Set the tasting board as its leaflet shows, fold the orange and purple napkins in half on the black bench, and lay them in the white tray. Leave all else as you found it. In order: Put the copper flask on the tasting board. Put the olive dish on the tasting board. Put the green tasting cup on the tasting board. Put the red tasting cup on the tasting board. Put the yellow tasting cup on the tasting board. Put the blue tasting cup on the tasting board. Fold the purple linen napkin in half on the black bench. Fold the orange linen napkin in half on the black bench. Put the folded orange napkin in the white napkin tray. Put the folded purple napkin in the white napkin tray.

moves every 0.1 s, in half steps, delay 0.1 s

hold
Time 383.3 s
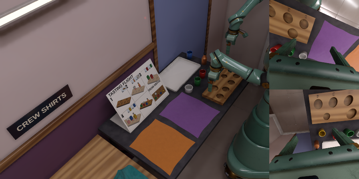C544 R631763605501600500444500417110e686678640 L584773530500600500444500417110e641729486

R500498500 L500498500
hold
R500500500e501504502 L500500500e502506504
hold
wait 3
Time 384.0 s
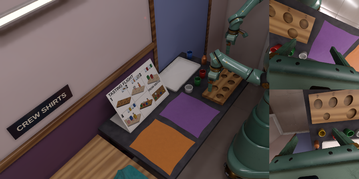C544 R630763605501600500444500417110e686678640 L584773530500600500445500417110e641730486

hold
L495496504501504502500
L485486520505514506500
L473476537510530511500e460498486
L465468552512544516500e440494475
L464462561513556518500e425488471
L468458564512568521500e413480466
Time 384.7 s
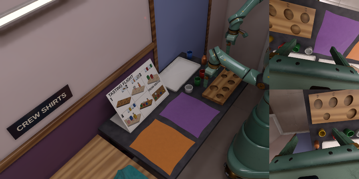C544 R631764605501600500444500417110e686678640 L579769537493600506429499430110e634729484

L474464558508576521500e403470457
L482474542504582518500e395458450
L490490516498582514500e396446443
L491506485492580511500e400436437
L487520453486574507500e406426431
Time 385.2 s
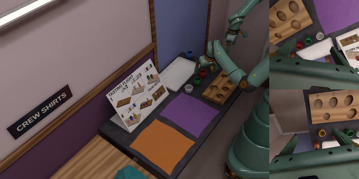C544 R630764605501600500444500417110e686678640 L573761550484597519401486491110e608720473

L483528422482564500500e416418429
L479530399480552494500e431414429
L475528386481540491500e447416430
L474524379482530491500e462422434
L479518384486520489500e474432439
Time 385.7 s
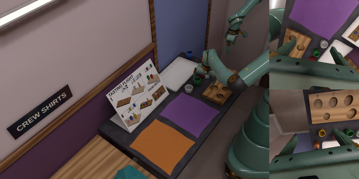C544 R630763605501600500444500417110e686678640 L568767532491599510410487542110e588699455

L484510399489512490500e483444450
L488506422492508493500e491458462
L493502448496504495500e496472478
L496502473
R502500499 L500500491499500498500
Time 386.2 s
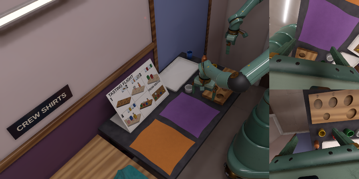C544 R630763605501600500444500417110e686678640 L563771506499600501417499556110e584686443

hold
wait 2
R500498500
hold
hold
Re501504502 L500498500e497504499
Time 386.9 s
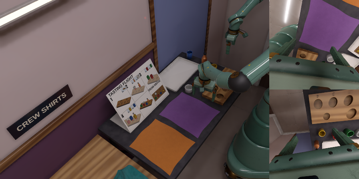C544 R630763605501600500444500417110e686678640 L563771505500600500417500556110e584685442

Re500506504 Le496506497
R502498499
Re502506504 Le498508496
Re501508506 Le497512495
Re501510506 Le497514493
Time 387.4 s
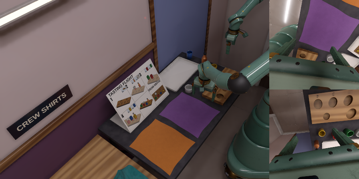C544 R631763605501600500444500417110e686679641 L563771505500600500417500556110e584686442

Re501510506 Le497512495
Re501512506 Le497512495
Re501514506 Le497516493
Re502514508 Le497518493
Re502514508 Le497518493
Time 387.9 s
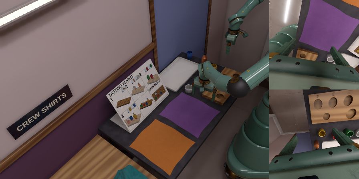C544 R631763605501600500444500417110e686682643 L563771505500600500417500556110e583690440

Re502514508 Le497518493
R500498500e501516506 L500498500e497520493
Re502518508 Le497522493
Re502518508 Le495522494
R502498499e502518508 Le495524494
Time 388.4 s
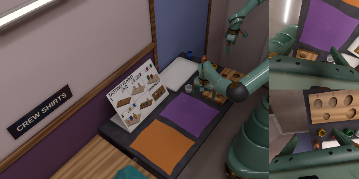C544 R630763605501600500444500417110e687687645 L563771505500600500417500556110e582695438

Re502518508 Le495526494
Re499520507 Le496526495
Re499520507 Le496526495
Re499520507 Le496526495
Re499522507 Le496526495
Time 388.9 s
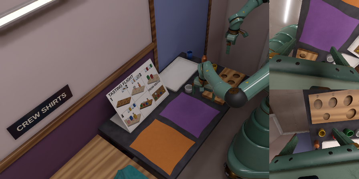C544 R630763605501600500444500417110e687692647 L563770505500600500417500556110e581702436

Re499520507 Le494526496
Re499520507 Le495528498
Re498522505 Le495530498
Re498522505 Le495528498
Re498522505 L499500498e495526498
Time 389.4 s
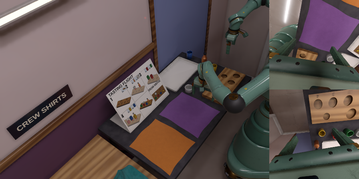C544 R631763605501600500444500417110e687697649 L563770505500600501417500556110e580709434

R501500497e498520505 Le494526501
Re498520505 Le494526501
R502500499e498520505 Le494526501
Re498520505 Le492528502
Re496522506 L500500500498500501500e492530502
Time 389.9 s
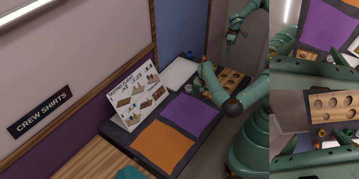C544 R631763605501600500444500417110e686703650 L563770505500600501417500556110e579716434

Re496524506 Le491530504
Re495522504 Le493528503
Re495518504 L500500500e495524503
Re497514504 Le494520501
Re495518504 Le492524502
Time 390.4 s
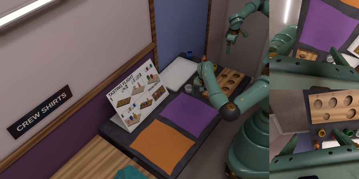C544 R631763605501600500444500417110e685709652 L563770505499600500417499556110e577724434

Re495522504 Le491530504
R500500500e495522504 Le491528504
Re495520504 L500500500e491526504
Re494522505 Le491526504
Re495518503 Le491522504
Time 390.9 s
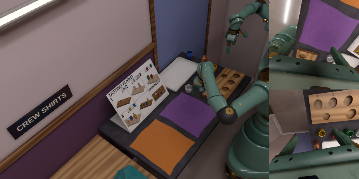C544 R631763605501600500444500417110e684714653 L563770505500600500417499556110e575731435

Le493522503
R502500499e496514502 Le494518505
Re496514502 Le495514503
R502504499e496514502 L500502500e495512503
Re495508503 Le495514503
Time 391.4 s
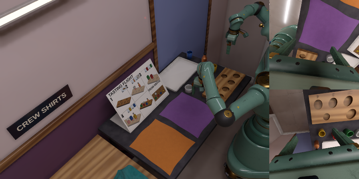C544 R631763605501600500444500417110e683718654 L563770505500600500417499556110e573736436

hold
Re498508501 Le496508502
L502500499
hold
hold
